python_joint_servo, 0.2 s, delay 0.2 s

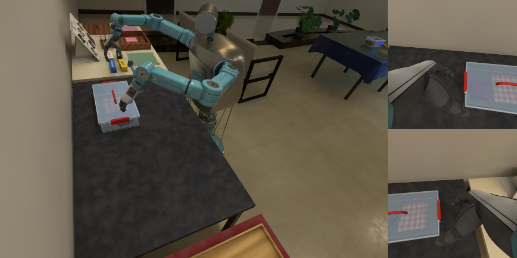R joints 116 50 -96 75 101 -73 68, 621 -281 236, -14 59 -79, 78 -43 -46, 88, tips 15 -5 124, 24 98 125, 6 99 126. L joints 114 46 -92 84 94 -74 84, 611 209 239, -11 -60 -79, -77 -45 46, 89, tips 15 5 124, 24 -99 126, 7 -99 125. Torso joints 239. Base. Camera 702 1036 850, -36 -62 -69, -91 39 12
right.servo_j([2.026, 0.870, -1.683, 1.306, 1.761, -1.278, 1.192])
right.gripper.move(0.088)
right.move_thumb(0.015, -0.005, 0.124)
right.move_index(0.024, 0.098, 0.125)
right.move_middle(0.006, 0.099, 0.126)
left.servo_j([1.988, 0.803, -1.600, 1.468, 1.645, -1.286, 1.473])
left.gripper.move(0.089)
left.move_thumb(0.015, 0.005, 0.124)
left.move_index(0.024, -0.099, 0.126)
left.move_middle(0.007, -0.099, 0.125)
torso.move(0.239)
base.move(0.000, 0.000, 0.000)

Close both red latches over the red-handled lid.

finish()
